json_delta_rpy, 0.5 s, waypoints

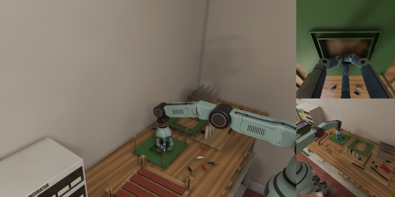R 668 23 842, -15 0 -99, -50 -86 8, 7, tips 0 -9 147, 6 -2 145, -17 10 146. Base. Camera 68 1031 1739, 53 -73 -44, -80 -60 2

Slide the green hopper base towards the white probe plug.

{"arm": {"position": {"x": -39.0, "y": 2.2, "z": 0.0}, "rotation": {"roll": 0.1, "pitch": 0.9, "yaw": 0.3}, "grip": 0.28, "thumb": {"thumb_x": 0.0, "thumb_y": 32.6, "thumb_z": -25.4}, "index": {"index_x": -37.5, "index_y": -16.3, "index_z": -39.2}, "middle": {"middle_x": 37.8, "middle_y": -22.0, "middle_z": -32.0}}, "base": {"forward": -0.1, "left": 0.1, "turn_left": 0.0}}
